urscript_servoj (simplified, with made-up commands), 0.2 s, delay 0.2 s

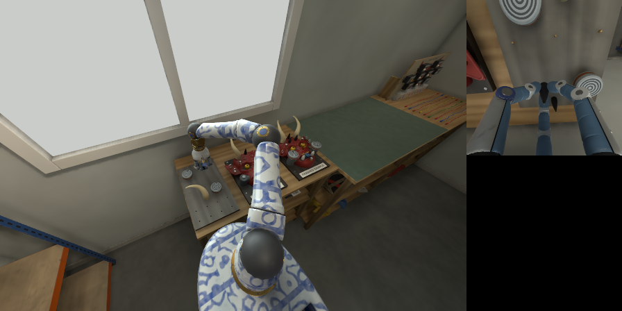R joints -137 -67 -108 89 -66 73 -12, 581 -17 936, 1 0 -100, 62 78 0, 12, tips 0 -14 146, 12 7 146, -12 6 146. Torso joints 586. Base. Camera 10 112 1612, 60 -34 -72, -49 -87 0
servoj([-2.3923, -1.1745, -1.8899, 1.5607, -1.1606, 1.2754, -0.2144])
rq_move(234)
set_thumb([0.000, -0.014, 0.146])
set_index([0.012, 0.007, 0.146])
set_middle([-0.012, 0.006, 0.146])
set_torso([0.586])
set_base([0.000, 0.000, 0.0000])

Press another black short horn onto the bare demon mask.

servoj([-2.1898, -1.1039, -1.7910, 1.5711, -1.0989, 1.3707, -0.3813])
rq_move(255)
set_thumb([0.000, -0.003, 0.140])
set_index([-0.003, -0.002, 0.137])
set_middle([0.004, -0.002, 0.137])
set_base([0.000, 0.000, -0.0001])
